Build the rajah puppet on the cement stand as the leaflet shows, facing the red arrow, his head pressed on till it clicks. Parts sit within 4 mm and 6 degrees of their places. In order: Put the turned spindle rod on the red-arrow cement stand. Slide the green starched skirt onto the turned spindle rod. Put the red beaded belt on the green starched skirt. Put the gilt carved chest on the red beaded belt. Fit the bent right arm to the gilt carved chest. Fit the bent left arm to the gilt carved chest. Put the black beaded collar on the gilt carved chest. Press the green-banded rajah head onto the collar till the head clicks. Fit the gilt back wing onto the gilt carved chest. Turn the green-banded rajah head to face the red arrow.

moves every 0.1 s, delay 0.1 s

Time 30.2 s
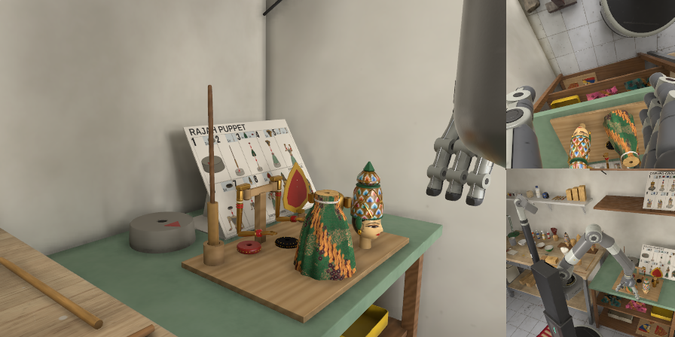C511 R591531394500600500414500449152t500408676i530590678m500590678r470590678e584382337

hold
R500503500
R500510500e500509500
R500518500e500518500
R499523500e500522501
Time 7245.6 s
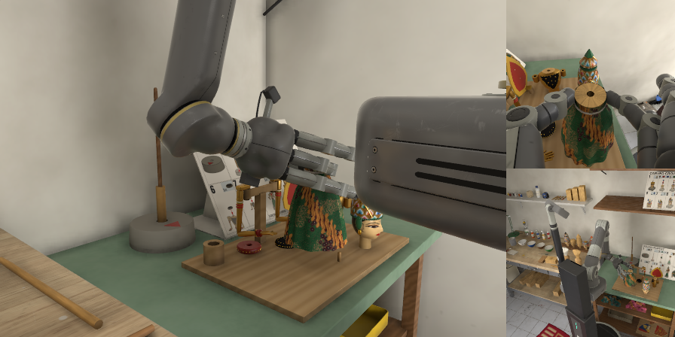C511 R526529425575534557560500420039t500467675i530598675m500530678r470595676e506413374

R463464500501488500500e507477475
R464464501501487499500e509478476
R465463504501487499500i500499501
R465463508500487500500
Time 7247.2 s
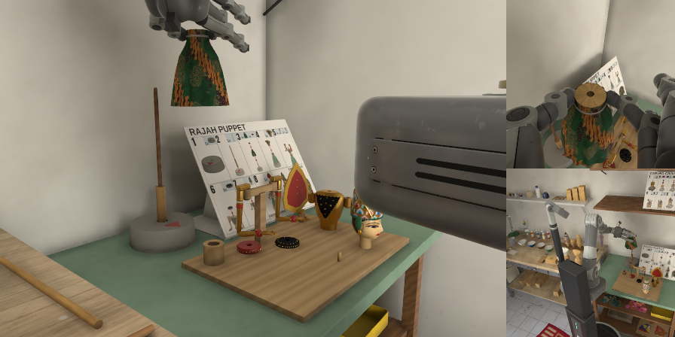C511 R470464457508534594600500492039t500467675i530595677m500530678r470595676e534384350

R490477533501488501500
R494484523501492500500
R497491513500495500500
hold
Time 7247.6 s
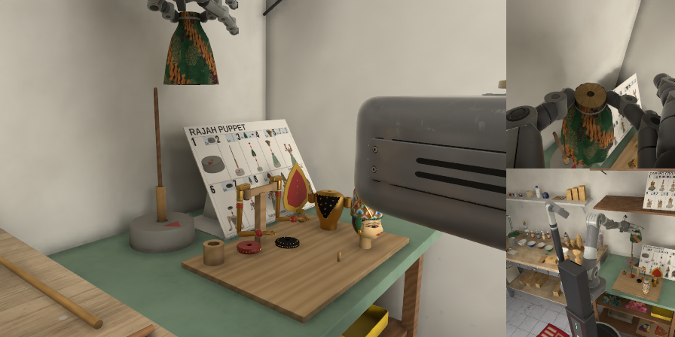C511 R466455470494534594600499506039t500467675i530595677m500530678r470595676e538383351

hold
hold
R500500500
R497500500
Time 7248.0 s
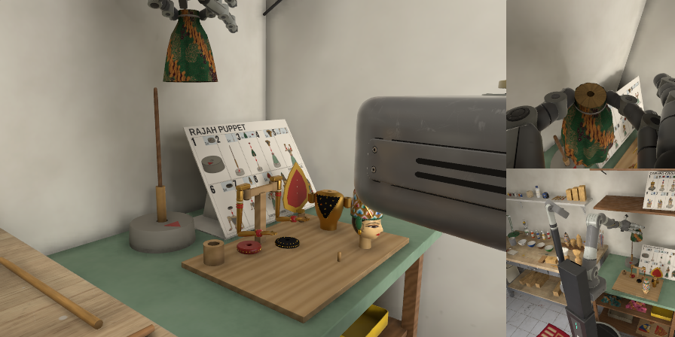C511 R466455471493534594600500508039t500467675i530595677m500530678r470595676e538383351

R491500499
R483500498
R475500497e489507510
R472500497
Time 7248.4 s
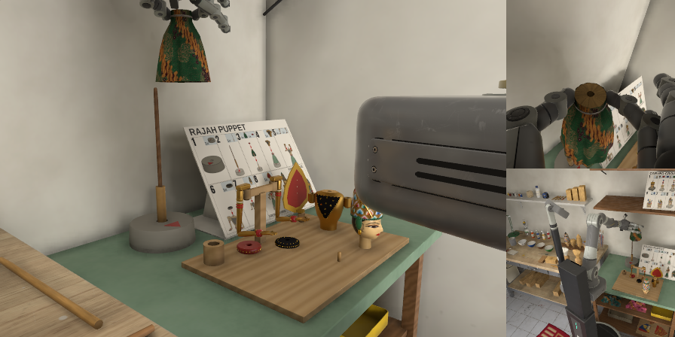C511 R461455470493534594600500508039t500467675i530595677m500530678r470595676e536384352

R472500498500500501500
R473500497500500501500
R479501498
R486503499
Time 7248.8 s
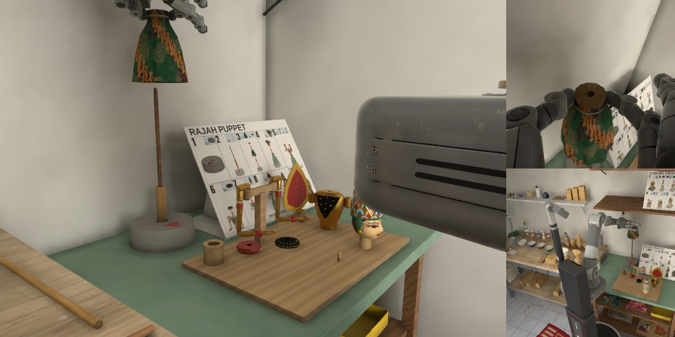C511 R448455469493534594600501507039t500467675i530595677m500530678r470595676e528389357

R495505499
R499506500
R501506500
R500506500
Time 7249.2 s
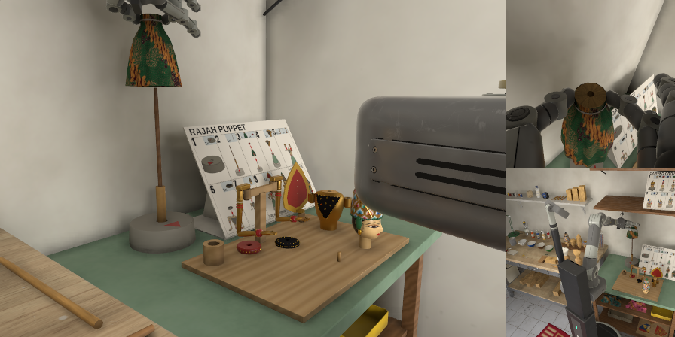C511 R446458469493534594600501507039t500467675i530595677m500530678r470595676e526390358

R500504500
R500503500
hold
hold
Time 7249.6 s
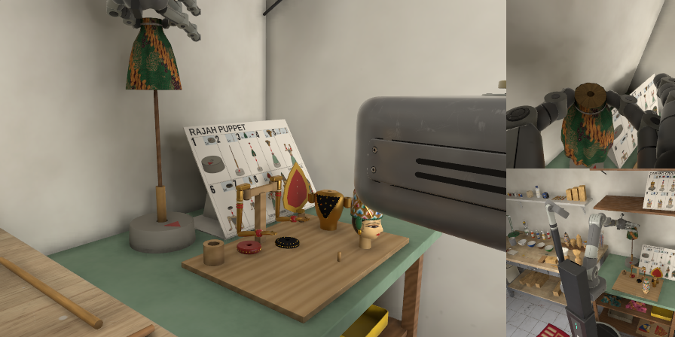C511 R446459469493534594600501507039t500467675i530595677m500530678r470595676e526390358

hold
R501502499
R501506500
R500516500
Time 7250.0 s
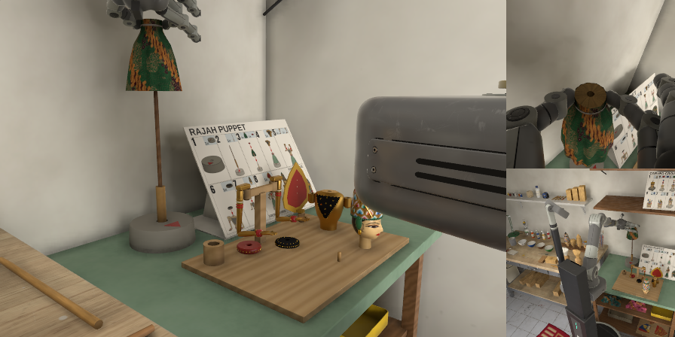C511 R446460469493534594600501507039t500467675i530595677m500530678r470595676e525390358

R500526500
R500535500
R500541500
R501544500
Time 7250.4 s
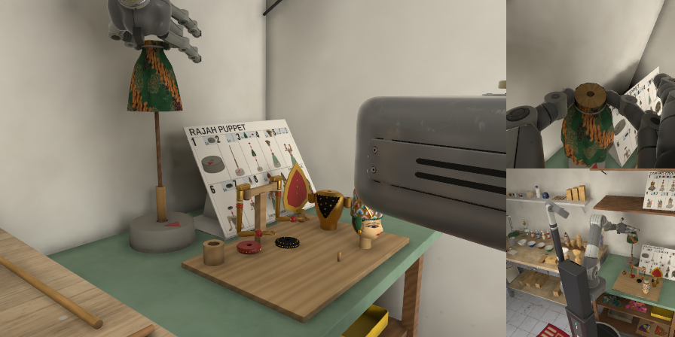C511 R446473469493534594600501508039t500467675i530595677m500530678r470595676e522393361

R501544500
R501544499e484519515
R500544499
R501544500
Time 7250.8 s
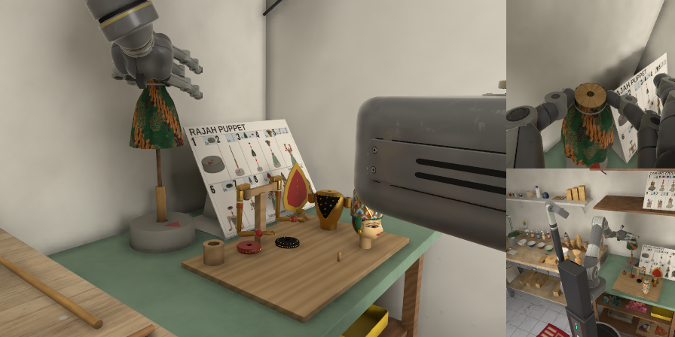C511 R446493469493534594600501507039t500467675i530595677m500530678r470595676e514401367

R500544500
R500543500
R500542500e484525513
R502542499e486526513
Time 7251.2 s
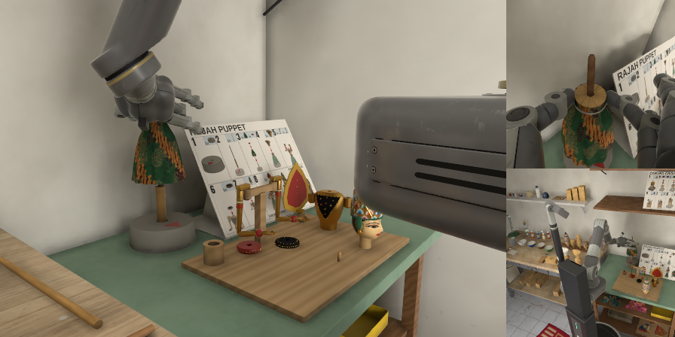C511 R446515469493534594600501507039t500467675i530595677m500530678r470595676e504414374

R502540500e486525510
R500533500e487522507
R500525499e491517506
R501515499
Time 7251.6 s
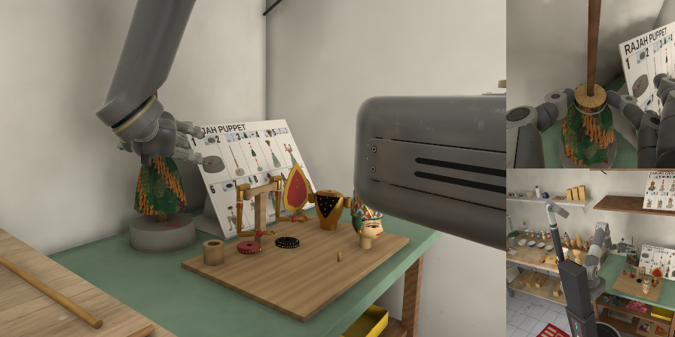C511 R446530469493534594600501507039t500467675i530595677m500530678r470595676e498424377

R500506500
hold
hold
hold
R501500500
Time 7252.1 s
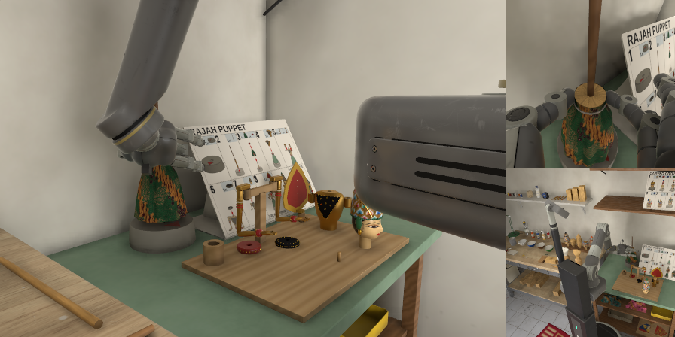C511 R446532469493534594600501508039t500467675i530595677m500530678r470595676e498426378

Rt500510498m500484495
Rt500503500m500494499
Rt500499500m500501500
Rt500498500m500502500
Rt500497500m500503500
Rt500496500m500504500
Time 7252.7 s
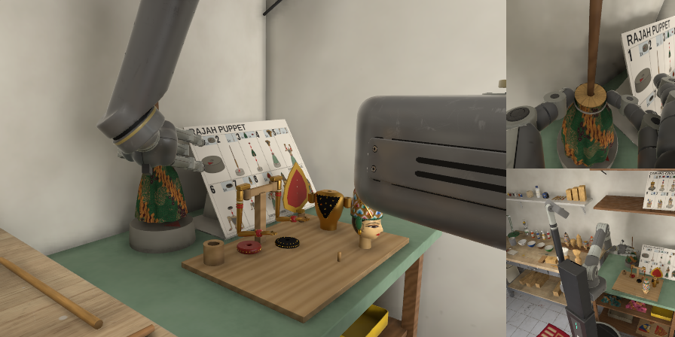C511 R447532469493534594600501508044t500465676i530595677m500532678r470595676e498426378

Rt500490500i500514492m500511500r500514493
Rt500492500i500517491m500509500r500517491
Ri500519489r500517490
Rt500497500i500515489r500516489
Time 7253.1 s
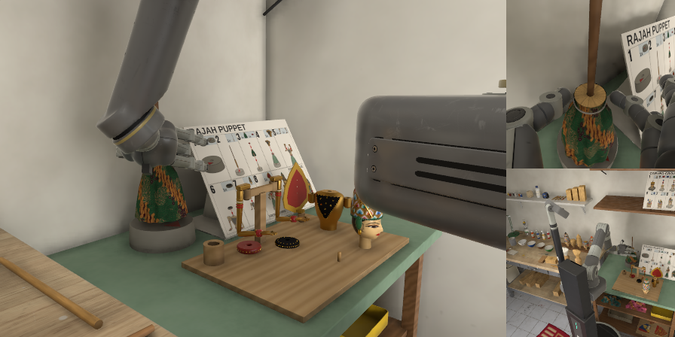C511 R447532469493534594600501508058t500458676i530605671m500540678r470605671e498426378

Ri500509493r500513490
R501498496r500510492
R501496490i500505496
R501494484i500505496
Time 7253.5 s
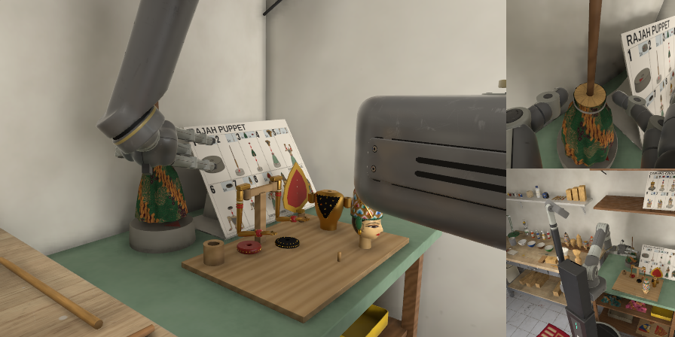C511 R447532468493534594600501508063t500456676i530618663m500542678r470622659e498425377

R502493480i500505496
R501493483i500504496r500501499
R501495488
R501498494
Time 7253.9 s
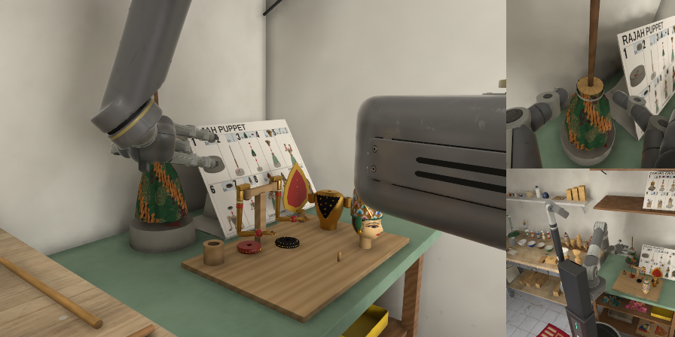C511 R447529460492534594600501508063t500456676i530623658m500542678r470624657e498420373

hold
hold
hold
R500500500t500497501m500503500
Rt500485504m500514503
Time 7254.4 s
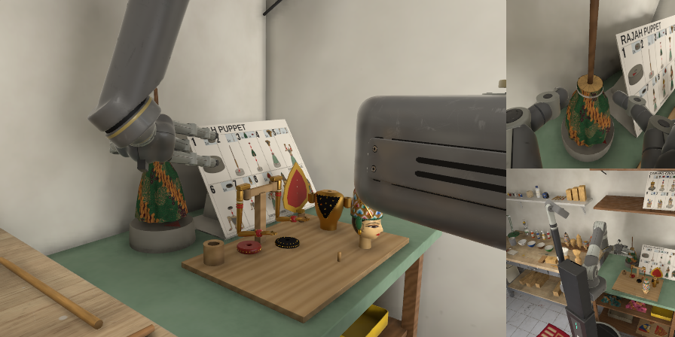C511 R447529459493534594600501508063t500456676i530624657m500542678r470625657e498420372

Rt500468504m500528503
Rt500458500m500541500
Rt500465497m500530498
Rm500521496
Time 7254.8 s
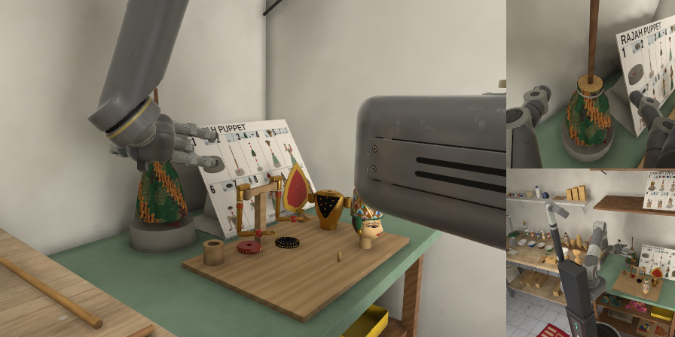C511 R447529459493534594600501508131t500422680i530624657m500576681r470625657e498420372

Rt500490497
hold
Rt500498499
R502498497498501501500t500507499m500492500
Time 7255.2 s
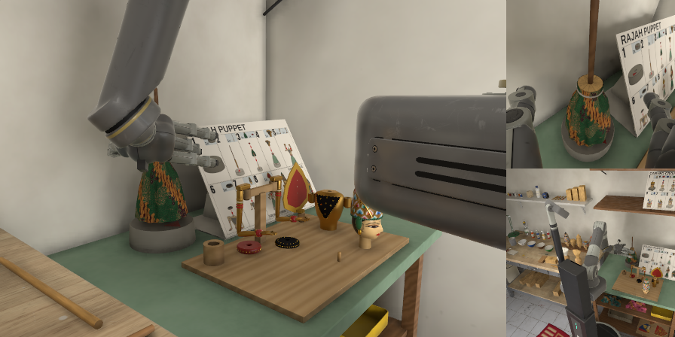C511 R447529459493534594600501508152t500408676i530624657m500589678r470625657e498420372

R506495493494503504500t500511500m500488500
R512490485489507509500t500511500m500489500
R518485477484510514500t500509499m500489499e534467502
R521482473481513517500t500508499m500489499e543462502
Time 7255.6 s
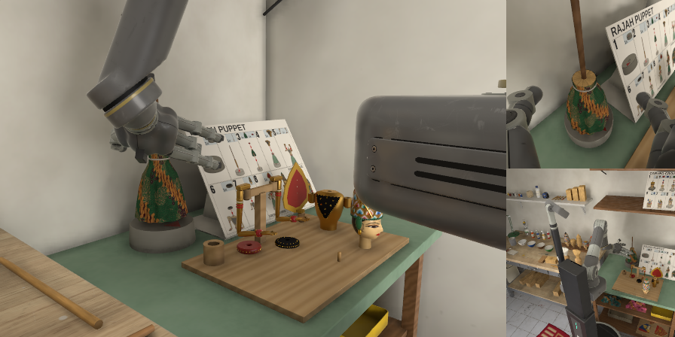C511 R451526454496544590599511499135t500419677i530624657m500577678r470625657e503414372

R523481473479515518500t500507499m500489500
R522482475479517518500t500506499m500488500
R520484477479519517500t500507500m500487501
R519486480480521516500t500508500m500488500
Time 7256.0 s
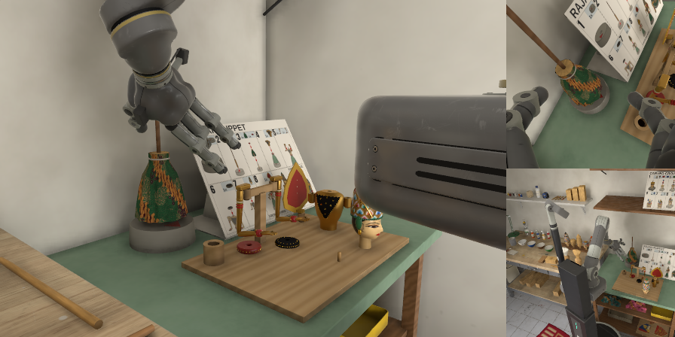C511 R461518442499568574589534470112t500427676i530625657m500563678r470625657e521399371

R518487484482522515500t500509500m500488500
R517488486483523515500t500509500m500488498
R515489489484525514500t500509500m500488493
R514491492485526513500t500510500m500488488
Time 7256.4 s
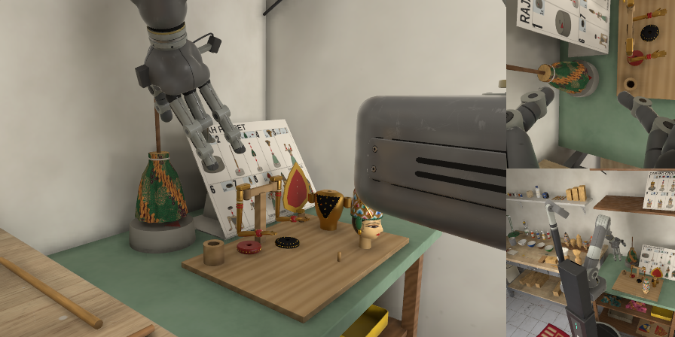C511 R468513434502584554562541433088t500436676i530625657m500548677r470625657e535391369

R512493494487527512500t500510500m500495493
R512494496489529512500t500510500m500497494e515499506
R511496498490529511500t500509498e512500507
R510498501491530510500t500512491
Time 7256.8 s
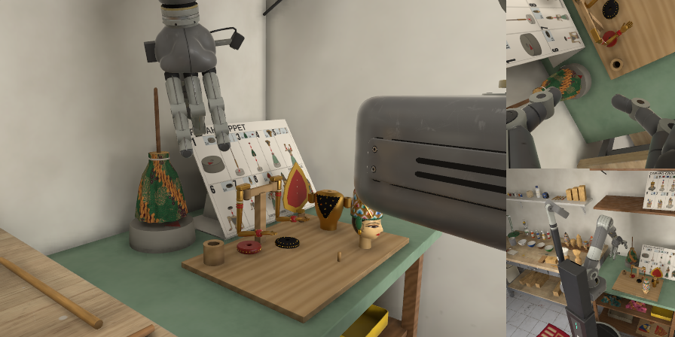C511 R474510431504593537520535409068t500447676i530625657m500538667r470625657e542389369

R507500502493531509500t500511489
R506502504495531509500t500504500i500499501m500496498r500498502
R506502505497531508500t500499501i500501500m500501500r500500501
R505504506498532507500t500502495m500501500
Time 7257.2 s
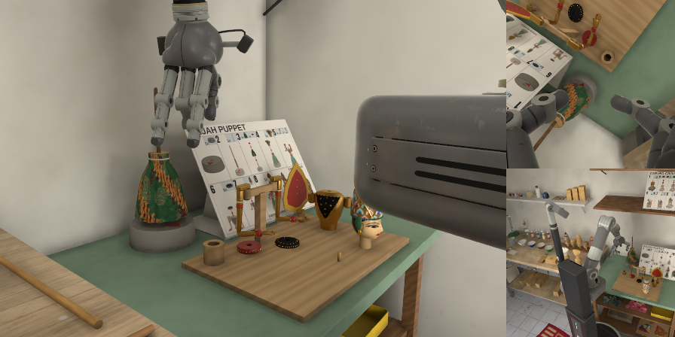C511 R477510432505596526470526408055t500457670i530624657m500536665r470624657e544389371

R503506507500532506500t500504497i500498502m500496499r500498501
R502508508502531506500t500500497i500499501m500501500r500499500
R502509507503531506500t500500497i500501499r500503498
R501510507504531505500r500505496
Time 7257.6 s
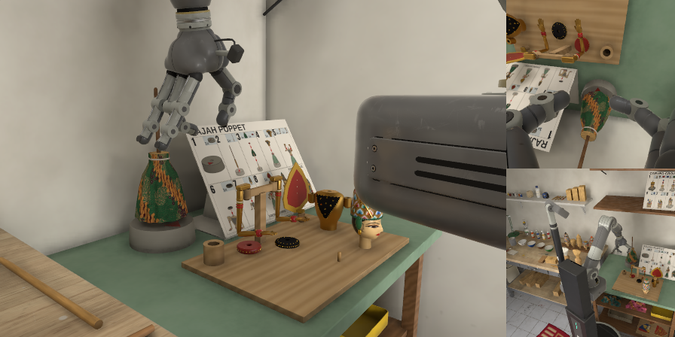C511 R479514435507597524427522435053t500459666i530623658m500536665r470620662e541391372

R500512507505531504500i500501499
R499514506506531504500
R499515505508532504500i500502498
R499516505509532504500i500502498
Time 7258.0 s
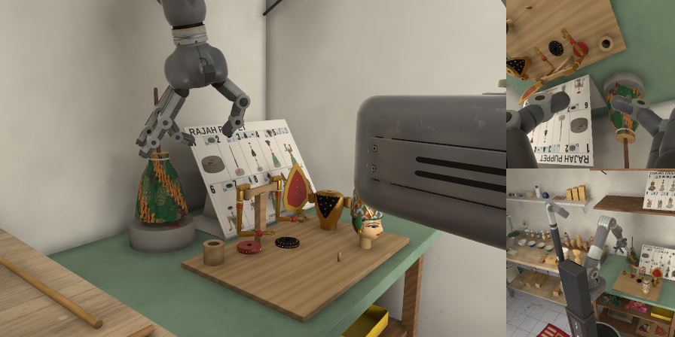C511 R479520439515595527403519486054t500460663i530623659m500538665r470625657e532395374

R498518503509531504500
R499520501510530503500e477513501
R499521499511530502500e474515501
R498522497512531502500e471517498
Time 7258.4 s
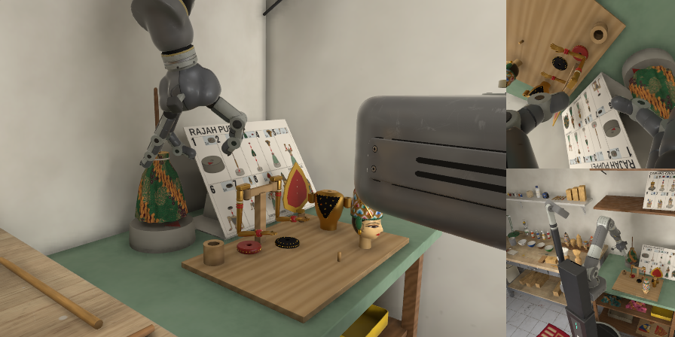C511 R479528440523592531405514529055t500460663i530623659m500538665r470625657e525399374

R498524495513531501500i500503497
R499525492513529501500
R500525490513528501500
R500521490511524500500
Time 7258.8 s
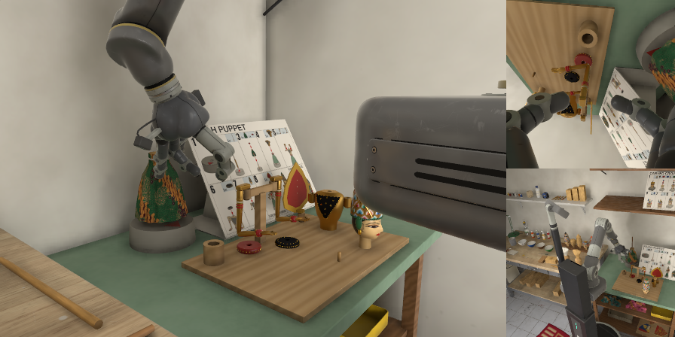C511 R478538437537586534430502571055t500460663i530623659m500538665r470625657e511407373

R500515492508516500500
R500508496505509500500
R501503498
hold
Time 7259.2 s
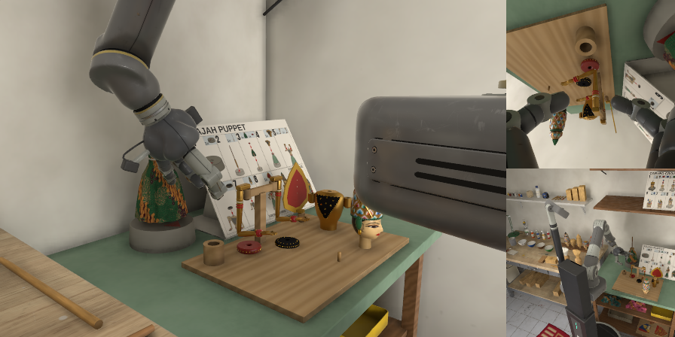C511 R478544434545582534447494585055t500460663i530622659m500538665r470625657e502415372

hold
hold
R502504502
R505510504
R510519507
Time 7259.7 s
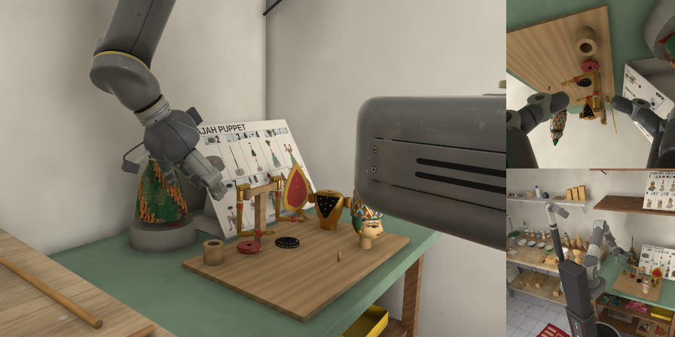C511 R479545434545582534447494585055t500460663i530622659m500538665r470625657e502415372

R513525510
R515529512499500500500
R516531513
R516531512
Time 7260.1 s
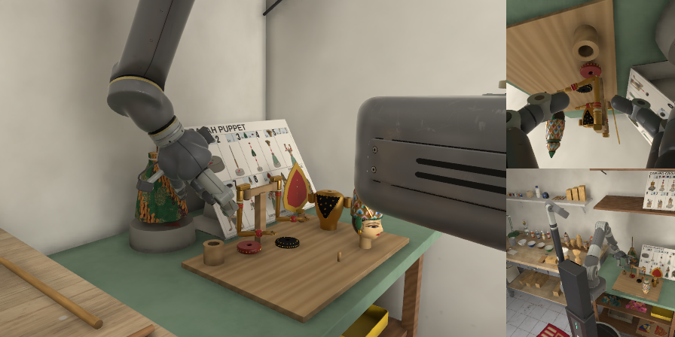C511 R484555438546582533447495585055t500460663i530622659m500538665r470625657e501421377

R514527511500500501500
R510520508
R506512504
R503506501
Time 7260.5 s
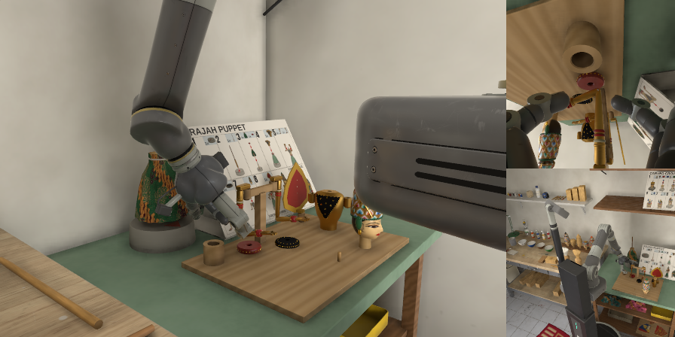C511 R490567443545583533447495585055t500460663i530622659m500538665r470625657e499429382

Re503500503
hold
hold
R502502502
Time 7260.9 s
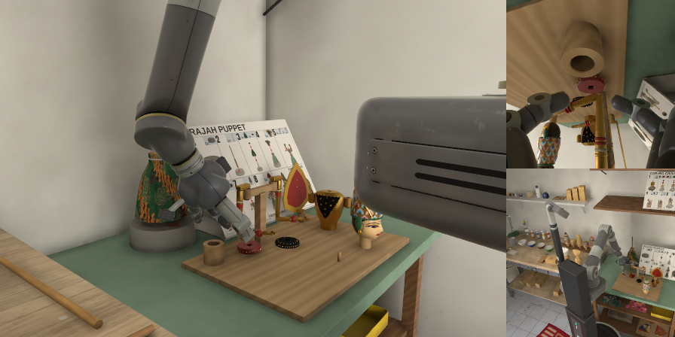C511 R491569444545583533447495585055t500460663i530622659m500538665r470625657e500429383

R504505503
R507510506
R509513508
R510515508
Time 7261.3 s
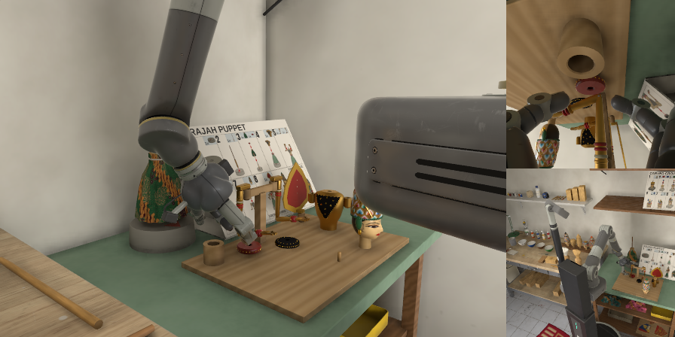C511 R493572445545583533447495585055t500460663i530622659m500538665r470625657e500432385

R509514508501500500500
R507511506
R504506504
R503503502
